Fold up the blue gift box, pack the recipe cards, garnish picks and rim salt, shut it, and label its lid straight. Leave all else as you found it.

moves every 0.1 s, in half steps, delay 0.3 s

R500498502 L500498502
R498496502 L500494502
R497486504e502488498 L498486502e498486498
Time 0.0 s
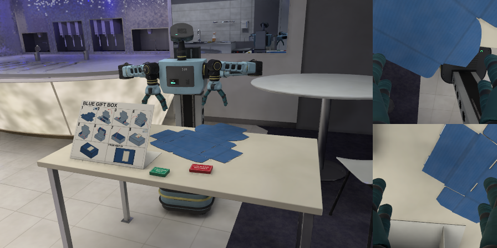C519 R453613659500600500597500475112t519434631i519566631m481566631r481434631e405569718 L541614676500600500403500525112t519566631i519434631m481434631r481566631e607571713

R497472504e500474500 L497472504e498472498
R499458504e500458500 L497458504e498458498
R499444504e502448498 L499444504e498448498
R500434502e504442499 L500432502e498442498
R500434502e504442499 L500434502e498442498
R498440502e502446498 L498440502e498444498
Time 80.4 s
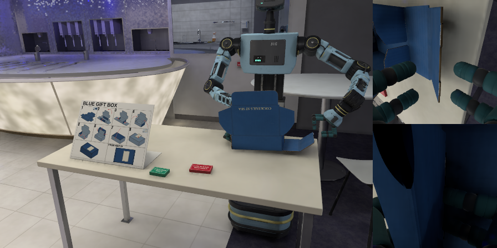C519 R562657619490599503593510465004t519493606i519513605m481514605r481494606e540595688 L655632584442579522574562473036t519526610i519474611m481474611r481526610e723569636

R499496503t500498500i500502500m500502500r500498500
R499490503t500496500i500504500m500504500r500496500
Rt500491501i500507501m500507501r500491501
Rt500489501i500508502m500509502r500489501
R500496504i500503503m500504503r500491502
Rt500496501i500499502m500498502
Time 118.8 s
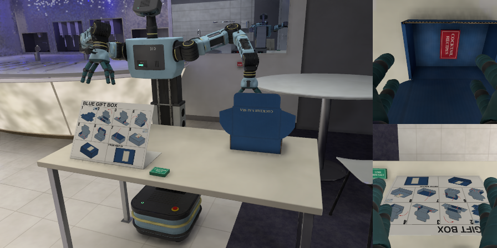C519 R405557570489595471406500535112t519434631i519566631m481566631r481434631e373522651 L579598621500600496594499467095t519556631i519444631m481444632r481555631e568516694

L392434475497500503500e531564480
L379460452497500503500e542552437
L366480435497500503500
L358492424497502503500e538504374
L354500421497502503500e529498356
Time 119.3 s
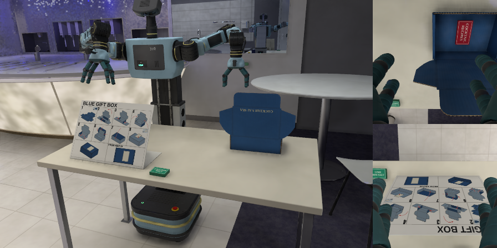C519 R405557571489595471406500535112t519434631i519566631m481566631r481434631e374522651 L561576623499600495594499467095t519556631i519444631m481444632r481555631e566519702

L356510420495502504500e518512344
L362522420e506532335
L374540417494500507500e491556336
L384556414
L394576412493500505500
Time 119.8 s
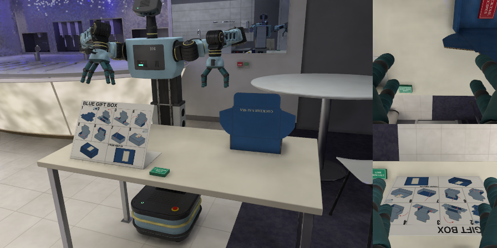C519 R405557570489595471406500535112t519434631i519566631m481566631r481434631e373522651 L533574607499600493594499466095t519556631i519444631m481444632r481555631e573522676

L401590409
L408598409493500503500
L410602408
L409604408493500503500
L410604410
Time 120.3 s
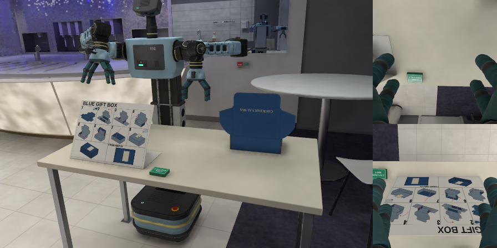C519 R405557570489595471406500535112t519434631i519566631m481566631r481434631e373522651 L508588585497599491594500466095t519556631i519444631m481444632r481555631e566539639

L410604410493502503500
L412604409
L411604407492500501500
L411604407492500501500
L411604407492500501500
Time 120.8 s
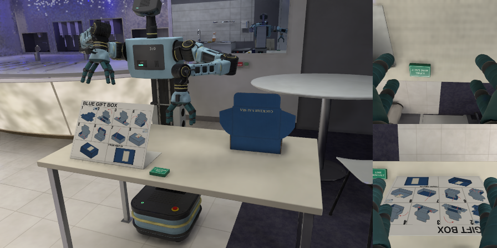C519 R405557570489595471406500535112t519434631i519566631m481566631r481434631e373522651 L491608567495599489594501466095t519556631i519444631m481444632r481555631e552553624

L417596418492500501500
L443566445
hold
hold
hold
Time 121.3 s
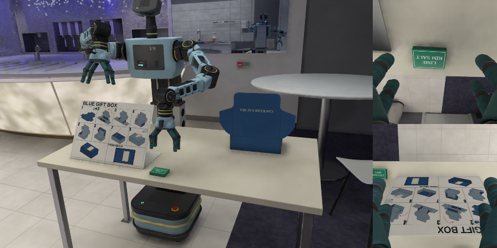C519 R405557570489595471406500535112t519434631i519566631m481566631r481434631e373521651 L474630547494599487594501466095t519556631i519444631m481444632r481555631e525565613

hold
hold
hold
hold
L497498503
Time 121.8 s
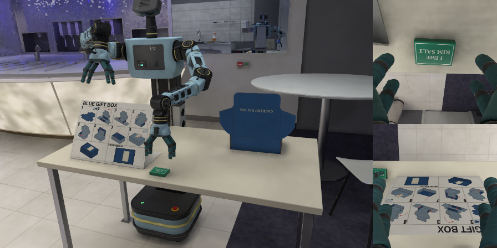C519 R405557570489595471406500535112t519434631i519566631m481566631r481434631e373521651 L470634543494599484594500466095t519556631i519444631m481444632r481555631e519566612

hold
hold
hold
L493528494500502500500
L491556486
L490570485
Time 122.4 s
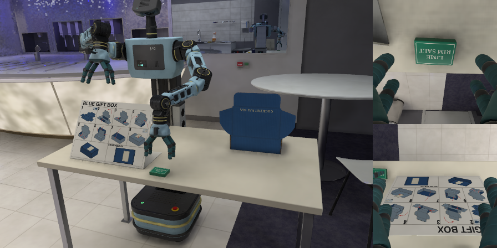C519 R405557570489595471406500535112t519434631i519566631m481566631r481434631e373521651 L470634543494599484594500466095t519556631i519444631m481444632r481555631e519566612

L491566486
L494558489
L495552493
L497534499
hold
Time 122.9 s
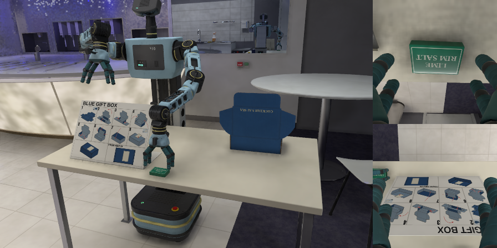C519 R405557570489595471406500535112t519434631i519566631m481566631r481434631e373521651 L468646540494599485594501465095t519556631i519444631m481444632r481555631e510569612

hold
hold
L500498504
hold
hold
hold
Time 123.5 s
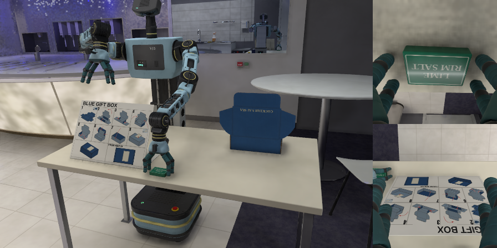C519 R405557570489595471406500535112t519434631i519566631m481566631r481434631e373521651 L468652539494599484594500465095t519556631i519444631m481444632r481555631e502570613

hold
hold
L503494507
hold
hold
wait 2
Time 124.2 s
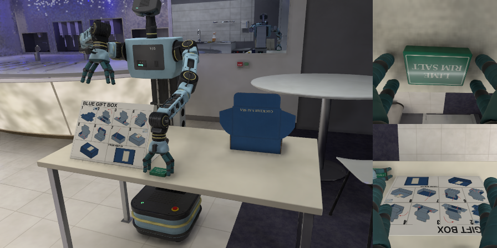C519 R405557570489595471406500535112t519434631i519566631m481566631r481434631e373521651 L468651539494599484594500465095t519556631i519444631m481444632r481555631e502570613

R484500553507502497500t500505500i500495500m500495500r500505500 L500498506t500495500i500504500m500504500r500496500
R467502605513502495500 L504498509t500488500i500511500m500511500r500489500
R454504644519504493500 Lt500488500i500511500
R449504658520504490500t500504500i500496500m500496500r500504500 L502494510t500488500i500511500m500511500r500489500
R450504660524504491500t500501500i500498500m500498500e403512571 Lt500495500i500511500m500510500r500489500
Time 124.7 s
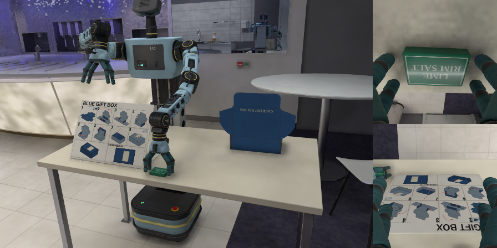C519 R404557574489596473406500535111t519437632i519564632m481564632r481436631e372522652 L468652539494599484594500465091t519553631i519446631m481446632r481554631e504570613

R449506658524504491500t500506501i500490502m500490502r500510502e411500581 Lt500499500i500501500m500500499r500500499
R450506656527506492500t500502500i500496501m500496501r500504501e417490591 L501498504t500494500i500509500m500509500r500493500
R450510656527506492500t500508501i500487502m500487502r500513502e426484599 L501496504t500487499i500518499m500518499r500483499
R446518651524506491500t500501500i500499500m500499500r500502500e433494605 L500490506t500483499i500525498m500525498r500476498
R440528645522504491500t500506501i500491501m500491501r500510501e436512612 L502478510r500478498
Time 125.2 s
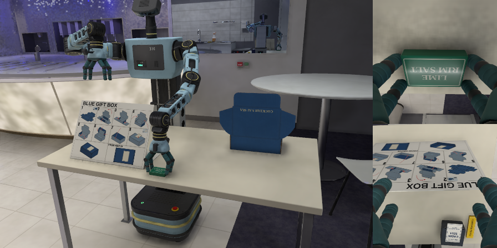C519 R393559609495599487408501538096t519443632i519555633m481555633r481445633e344524671 L468651540494599484594500465072t519543631i519455631m481455631r481544631e506571613

R433542634517502494500t500496499i500507498m500507498r500492498 L506452517
R427554628i500507498m500507498 L512428525t500484498i500524497e571482496
R421568620 L523416545e598478504
R417578613 L538416567e615476514
R415586607 L554424593e627474529
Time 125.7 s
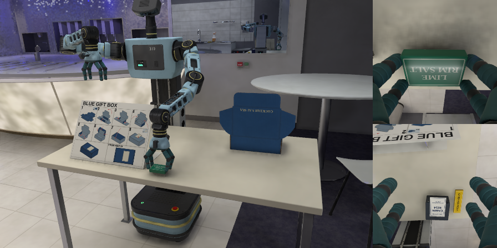C519 R381564636500600498409501541089t519446632i519551633m481551633r481449633e333525690 L469647541494598484594500465069t519542631i519456631m481457631r481541631e510571613

R413588604 L565432610i500526497m500510499r500492499
R413592597 L567440624
R412596589503500501500 L563448632
R413604576 L553458638503498501500
R415612562 L542466644
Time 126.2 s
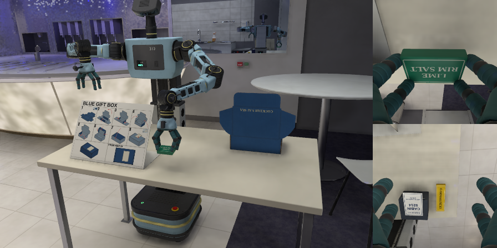C519 R363581658501600499409501541099t519443631i519557631m481557631r481442631e327535723 L478630558494598482594500465069t519541631i519456631m481465631r481533631e535565617

R417622546 L532476651504496499500
R418630533 L523482652
R419636522 L517486635
R425632516 L512490611504498500500
R447596512 L508494572t500485499i500525497
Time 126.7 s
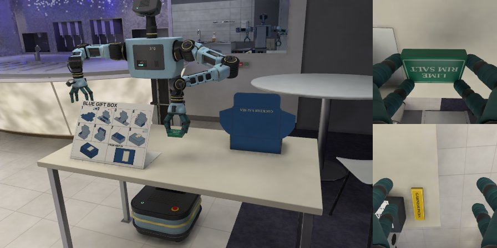C519 R345605671501600501409501541099t519443631i519557631m481558631r481442631e334537745 L487622587494598482594500467069t519541631i519456631m481465631r481533631e556556630

hold
L503498514
hold
Lt500484499i500526497
hold
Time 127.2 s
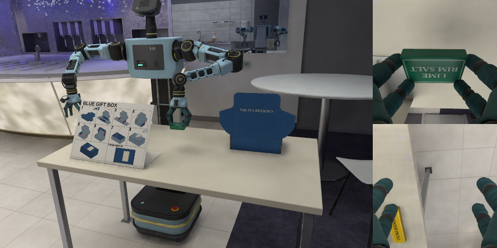C519 R333625674501600501409500541099t519443631i519557631m481558631r481442631e333538743 L489621605494598484595500468069t519541631i519456631m481465631r481533631e563550637

hold
hold
L502500499
L501502497
hold
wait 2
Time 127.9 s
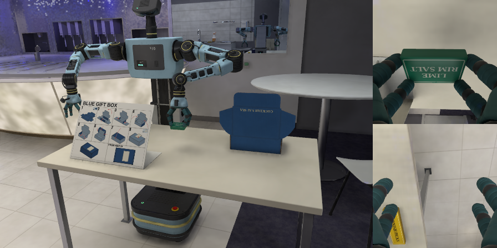C519 R333625674500600501409500541099t519443631i519557631m481558631r481442631e333538743 L489621605494599484595500468069t519541631i519456631m481465632r481534631e563550637

R501500502
B495503500
B485510499
B472518499
B462525498
B455529498
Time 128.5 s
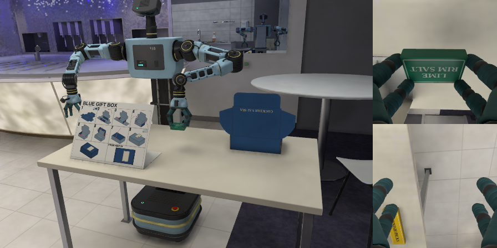C519 R333626674500600501409500541099t519443631i519557631m481558631r481442631e334538743 L489621605495599484595500468069t519541631i519456631m481465632r481534631e564550637

B450532498
B448534498
B450533498
B454530498
B461525499
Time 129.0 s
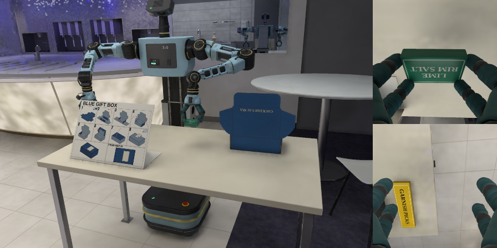C519 R353625690500600500409500541099t519443631i519557631m481558631r481442631e354538759 L509621620494599484594500467069t519541631i519456631m481465632r481534631e583549651

B471519499
B482511499
hold
hold
L495500498
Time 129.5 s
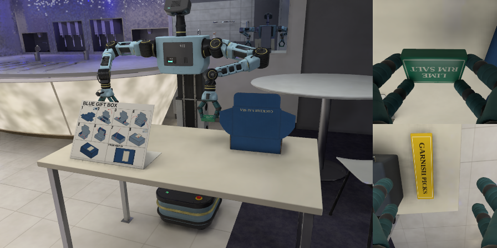C519 R375625707500600500409500542099t519443631i519557631m481558631r481442631e375538775 L531621636494598484594501467069t519541631i519456631m481465632r481534631e604550666

hold
hold
hold
hold
hold
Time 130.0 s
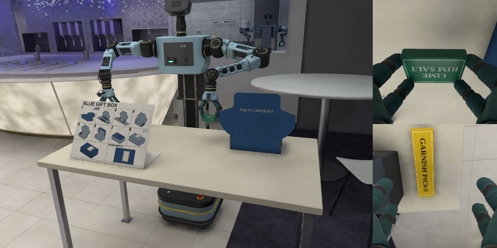C519 R375626707500600501409500542099t519443631i519557631m481558631r481442631e377538776 L531621636494599484594500467069t519541631i519456631m481465632r481534631e606550667

R495522493
R492544490500498500500
R491562488
R492568490498498501500
R495568493
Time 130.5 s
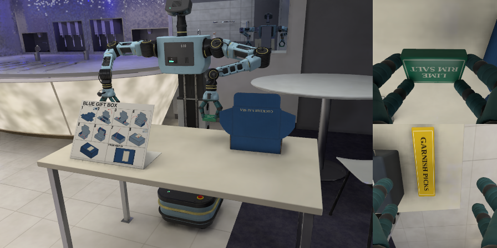C519 R376626707500600501409500542099t519443631i519557631m481558631r481442631e377538776 L531621636494599484594500467069t519541631i519456631m481465632r481534631e606550667

R497568499
R501566502
R501564502
R501558502
R501550502
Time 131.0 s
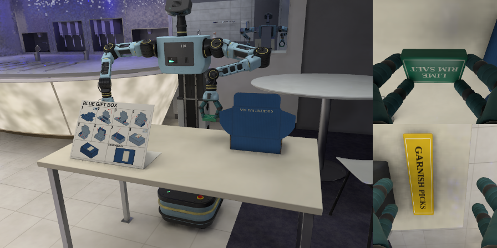C519 R374640705500600501409500541099t519443631i519557631m481558631r481442631e373541767 L531621636494599484594500467069t519541631i519456631m481465632r481534631e606550667

R501532502
hold
R503502501
Li501526497m501511499r501491499
hold
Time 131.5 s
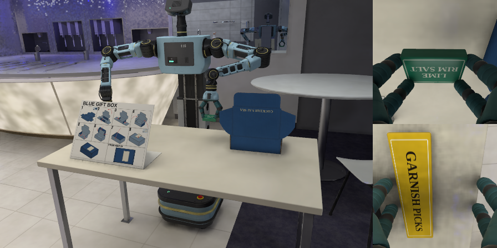C519 R374652705500600500409500541099t519443631i519557631m481558631r481442631e372545761 L531621636494599484594500467069t519541631i519456631m481465632r481534631e606550667

hold
Rt500511500i500489500m500489500r500511500
hold
Rt500511500i500489500m500489500r500511500
Rt500511500i500489500m500489500r500511500 Li501526497m501511499r501491499
Rt500511500i500489500m500489500r500511500 Li501526497m501511499r501491499
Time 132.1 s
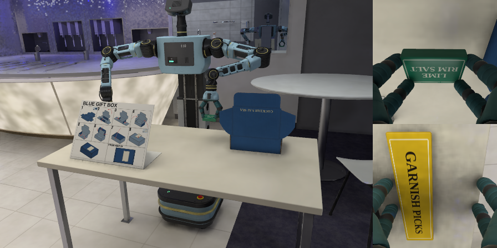C519 R374653705500600500409500541096t519444632i519556631m481556631r481443631e372545761 L531621636494599484594500467069t519541631i519456631m481465632r481534631e606550667

Rt500511500i500489500m500489500r500511500 Li501526497m501511499r501491499
Rt500511500i500489500m500489500r500511500 Li501526497m501511498r501491499
Rt500512500i500488500m500488500r500511500
Rt500512500i500488500m500488500r500512500
Rt500511500i500488500m500488500r500512500 Lt499484499i501526497m501511499r501491499
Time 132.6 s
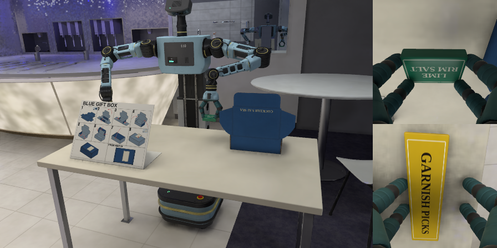C519 R374653705500600500409500541061t519462631i519539631m481539631r481460631e372545761 L531621636494599484594500467069t519541631i519456631m481465632r481534631e606550667

Rt500506500i500498500m500494500r500507500 Li501526497m501511499r501491499
Rt500502499i500497499m500498499r500503499 Li501526497m501511499r501491499
Rt500508497i500487496m500489496r500511496 Li501526497m501511499r501491499
Rt500513495i500477493m500480493r500520493 Li501526497m501511499r501491499
Rt500517494i500473491m500475491r500525491 Li501526497m501511499r501491499
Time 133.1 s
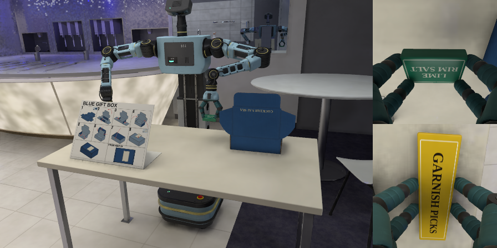C519 R374653705500600500409500541039t519475632i519530632m481527632r481472632e372545761 L531621636494599484594500467069t518542631i519456631m481465632r481534631e606550667

Rr500524492 Li501526497m501511499r501491499
Li501526497m501511499r501491499
Li501526497m501511498r501491499
hold
hold
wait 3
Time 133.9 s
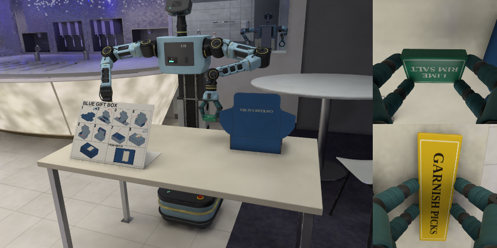C519 R374653705500600500409500541036t519476631i519528631m481526631r481474631e372545761 L531621636494599484594500467069t518542631i519456631m481465631r481533631e606550667

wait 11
R501462502
R501422502
R500390500
R503382501
R504382500
R513390495502496499500
R541416479502480499500
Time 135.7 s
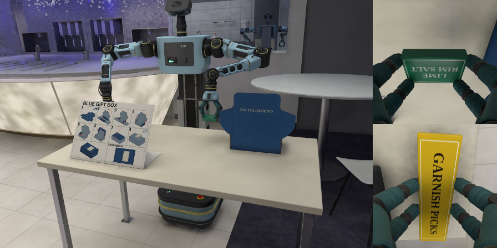C519 R374640705500600500409500541036t519476631i519528631m481526631r481474631e374540769 L531621636494599484594500467069t518542631i519457631m481465631r481532632e606550667

R576446459502460499500
R608474440502440499500
R627490430500432500500
R637498427499428498500e474526390
R639500428499426498500 Li501525497m501511499r501493499
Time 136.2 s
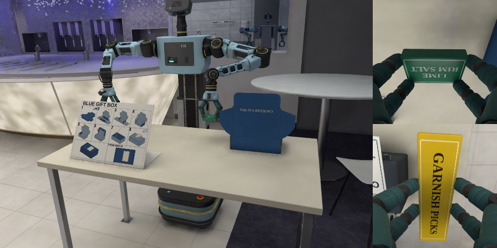C519 R380623702500600500405500532036t519476631i519528631m481526631r481474631e375538772 L531621636494599484594500467069t518542631i519457631m481465631r481532631e606550667

R638500426499426498500
R639500428500426500500
R640500425499426498500
R640500425499426498500e535522344 Li501525497r501495499
R640502425499426498500e554518343 Lt500484499i501525497r501501500
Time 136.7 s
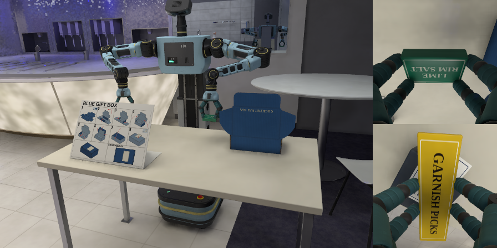C519 R407622686500600501402500480036t519476631i519528631m481526631r481474631e371544749 L531621636494599484594500467069t518542631i519457631m481465631r481532631e606550667

R638502426499426498500e568514351 Li501524497m501509499r501504501
R638500426497428499500t500515495e583518362
R638500426497428499500e596514372
R640500425499428496500e605514385
R632500431499430496500e609510401 Lr501501500
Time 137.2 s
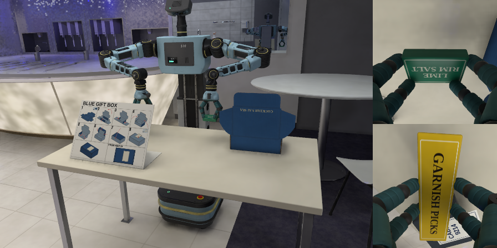C519 R440622669499600501430500428036t519476631i519528631m481526631r481474631e383549710 L531621636494599484594500467069t518543631i519458632m481466632r481528631e606550667

R595500452499450496500e580508436
Re543502468
hold
R500498500497498499500
hold
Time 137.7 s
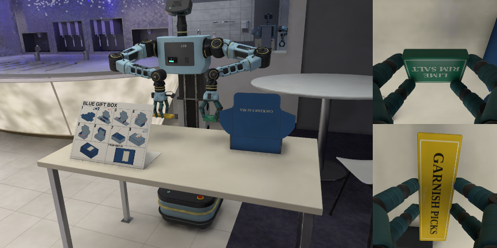C519 R465623655499600501468501405036t519476631i519528631m481526631r481474631e400551692 L532621636494599484594500467069t519543631i519458632m481466632r481528631e606550667

hold
hold
B500502500
B499506500
B498512500
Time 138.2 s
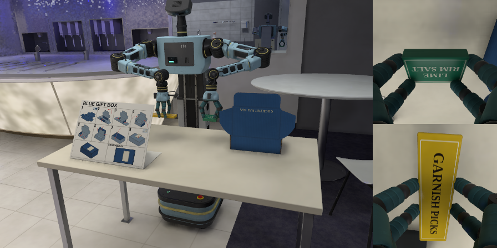C519 R467623654500600500472500404036t519476631i519528631m481526631r481474631e402551691 L531621636494599484594500467069t519543631i519458632m481466632r481528631e606550667

B498519500
B497527500
B496533500
B495539501
B494544501
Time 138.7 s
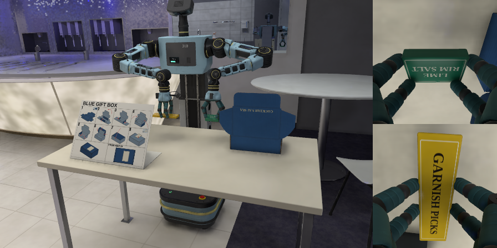C519 R471623653500600500472500404036t519476631i519528631m481526631r481474631e406551690 L535621635494599484594500467069t519543631i519458632m481466632r481528631e610550666

B494549500
B494553500
B493557501
B492560501
B492562501
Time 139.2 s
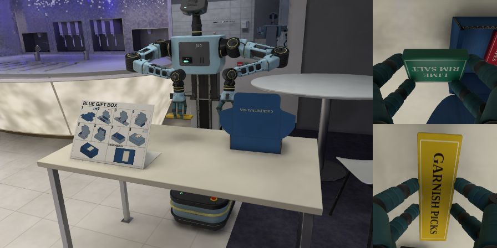C519 R492623648500600500472500404036t519476631i519528631m481526631r481474631e428551684 L557621630494599484594500467069t519543631i519458632m481466632r481528631e632550661

B492564501
B492565501
B492565500
B492564500
B492563501
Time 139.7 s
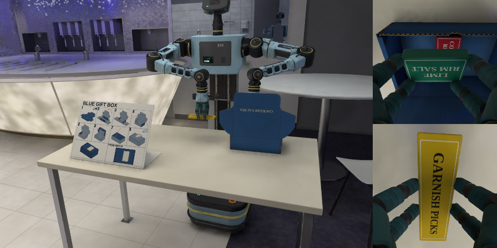C519 R528623639500600500473500404036t519476631i519528631m481526631r481474631e466551674 L593621621494599484594500467069t519543631i519458632m481466632r481528631e670550652

B492561501
B493558500
B493555500
B493551501
Rt500514496m500475491r500523493 B494546501
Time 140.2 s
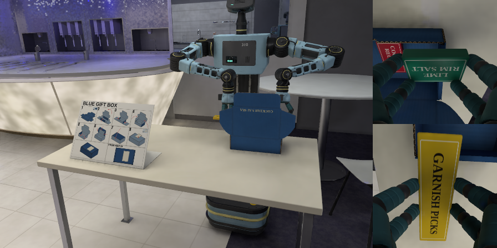C519 R558623631500600500473500404036t519476631i519528631m481526631r481474631e493551668 L623621614494599484594500467069t519543631i519458632m481466632r481529631e697550646

B495541500
B496535500
B497529500
B497523501
B498516500
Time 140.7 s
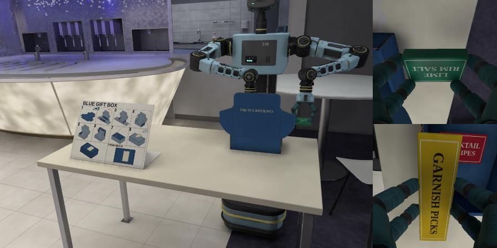C519 R584623625500600500473500404036t519476631i519528631m481526631r481474631e518551662 L649621608494599484595501467069t519543631i519458632m481466632r481529631e723550639

B499509500
hold
hold
hold
hold
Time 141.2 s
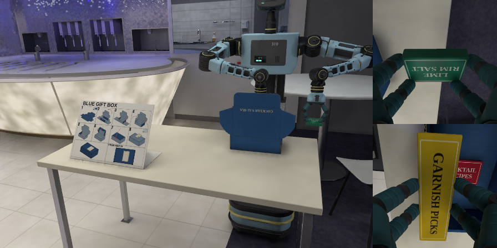C519 R595623622500600500473500404036t519476631i519528631m481526631r481474631e529551659 L660621605494599484595501467069t519543631i519458632m481466632r481529631e733550637

hold
hold
hold
hold
R485510473 L478496500494500502500
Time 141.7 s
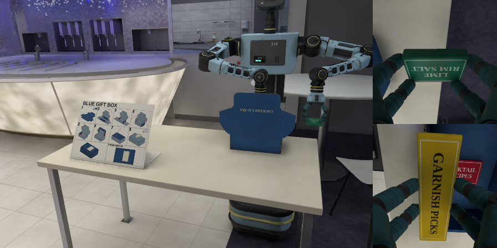C519 R595623622500600500473500404036t519476631i519528631m481526631r481474631e529551659 L660621605494599484595500467069t519543631i519458632m481466632r481529631e734550637

R475524445 L458494497487500505500
R469542431 L442494494483500506500
R471556436 L437494492481500505500
R481574456 L437494492481502505500t500483498m501509498r501501500
R489586476 L440492495479502506500
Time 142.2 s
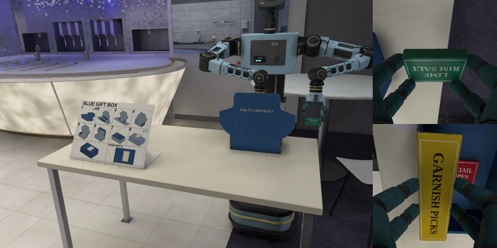C519 R593624619500600501473501404036t519476631i519528631m481526631r481474631e530552658 L657621605493598481595501467069t519543631i519458632m481466632r481529631e732551636

R495584491e525536499 L447492497483502506500
R496574500 L456494498485500506500
R498560501i500473490 L471496498
R498548501
R499530503 Li501522497m501508499r501501501
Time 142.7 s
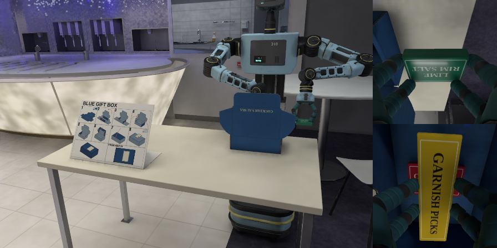C519 R589640609500600501473501404036t519476631i519528631m481526631r481474631e536559657 L644620602489594468594500467069t519543631i519458631m481467631r481529631e725560631

hold
hold
R499504503
Lt499483499i501522498m501507499r501502501
Lt499484499i501521498m501507499r501502501
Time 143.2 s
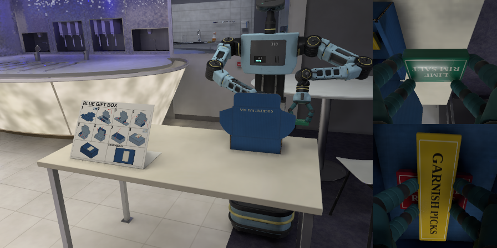C519 R589649609500600500473500404036t519476631i519528631m481526631r481473631e539563658 L641620602488593465594500467069t519543631i519458631m481467631r481529631e723563629

hold
L499498503i501521497m501506499r501502500
Li501518498m500510499r500493498
L497498503t500486499i501517498m500504499r500494498
Lt500488499i501515499m500501500r500497499
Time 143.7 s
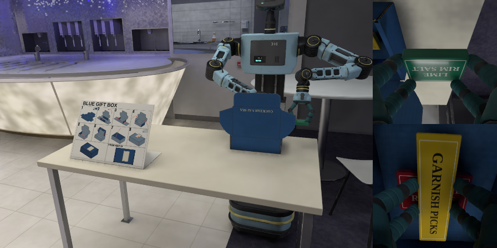C519 R589649609500600500473500404036t519475631i519528631m481526631r481473631e539563658 L641620602488593465594500467069t518543631i519458631m481471631r481530632e723563629

Lt500491500i501513500m500494501r500505501
Lt500495500i501509499m500490501r500510501
Ri500475491 Lt500497500i501505500m500488501r500512501
Lt500498500i501504500m500490500r500510500
R499498503 Lt500497500i501506500m500494500r500506500
